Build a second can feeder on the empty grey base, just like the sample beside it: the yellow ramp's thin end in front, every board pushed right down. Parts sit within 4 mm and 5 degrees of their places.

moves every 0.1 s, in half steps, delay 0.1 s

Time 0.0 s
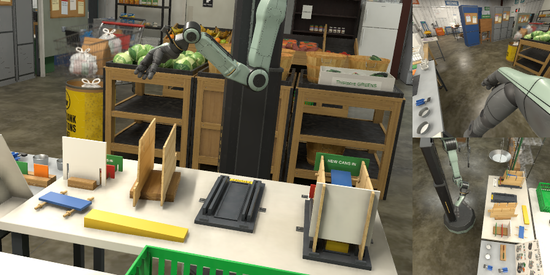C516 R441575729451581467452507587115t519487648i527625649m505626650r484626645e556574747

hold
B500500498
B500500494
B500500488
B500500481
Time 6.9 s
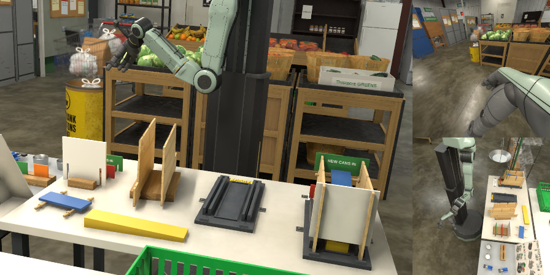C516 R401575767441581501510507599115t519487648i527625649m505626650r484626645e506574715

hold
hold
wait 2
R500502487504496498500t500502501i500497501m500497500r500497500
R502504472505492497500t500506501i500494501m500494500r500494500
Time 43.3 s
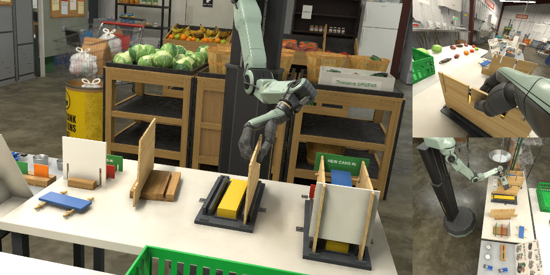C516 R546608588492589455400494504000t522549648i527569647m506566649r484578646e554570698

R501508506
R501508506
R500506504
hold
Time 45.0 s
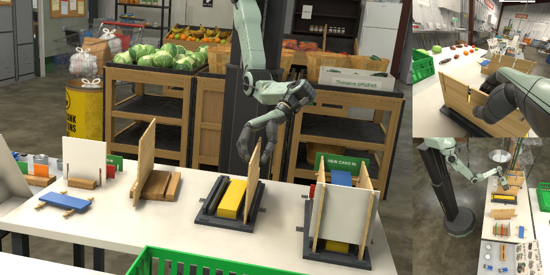C516 R546608591493588454400494504028t520534648i528585649m505579649r484587646e554572701

R506454526i500499500
R507450528r500497500
R504450527i500498500r500497500
R498460523i500497500r500497500
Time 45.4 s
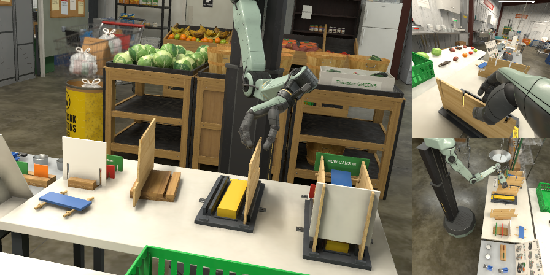C516 R547598596493588454400494504030t520533649i528585649m505579649r484585646e554573704

R487470518498500501500r500497500
R467480514497498499500i500497500r500497500
R444490517496496497500i500497500
R426494521497494499500
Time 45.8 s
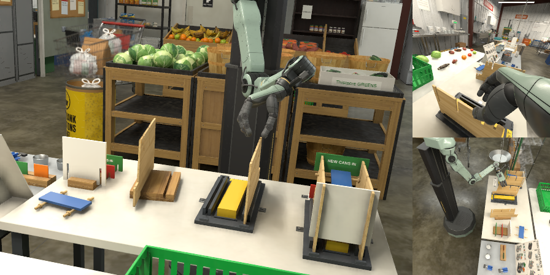C516 R544591601493588453400494503028t520533649i528582649m505579649r484581646e553575707

R411496524499494503500
R405496525501494506500
R401498525504496509500
R401498525507498510500
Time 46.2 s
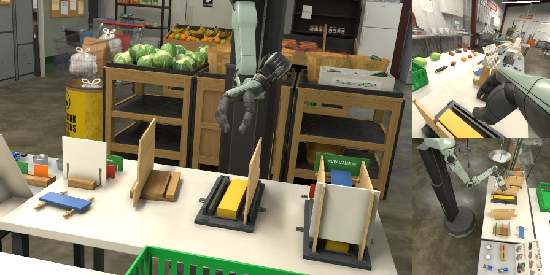C516 R525590606495587452400493498027t520533649i528579649m505579649r484580646e544579714

R400498523511498508500
R399496521516498505500
R397496522520498504500
R396496520521498503500
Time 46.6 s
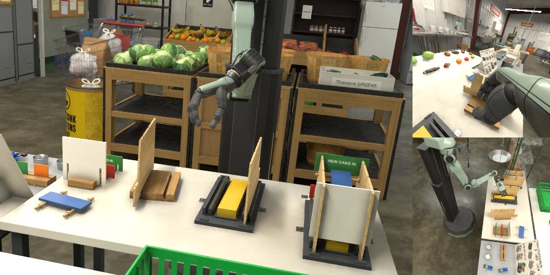C516 R503589611491591460401488495027t520533649i528579649m505579649r484580646e537581717

R396498516524498499500
R397498513527498496500
R402500513529500495500
R411500509528500493500
